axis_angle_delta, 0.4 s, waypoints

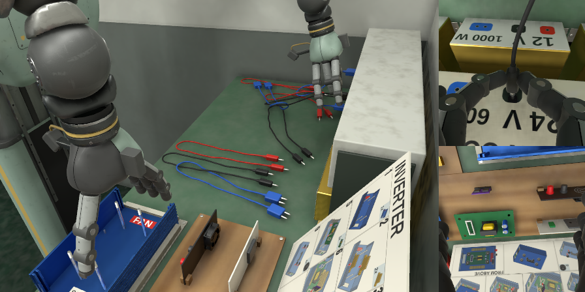R 474 -281 215, 0 0 -100, 0 100 0, 126, tips 0 -75 145, 23 74 147, 0 74 147, -23 74 147. L 665 331 156, 34 -8 -94, 6 100 -7, 8, tips 0 14 144, 23 -77 145, 0 -12 146, -23 -77 145. Base. Camera 759 -522 567, -38 73 -57, 91 42 -7

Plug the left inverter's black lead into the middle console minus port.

right position: 0.0 0.0 0.0
left position: 0.8 0.0 -0.1; gripper: 0.0; thumb: 0.0 -2.8 -1.6; index: 0.0 0.0 0.0; middle: 0.0 4.0 -2.9; ring: 0.0 0.0 0.0
base: 0.0 0.0 0.0
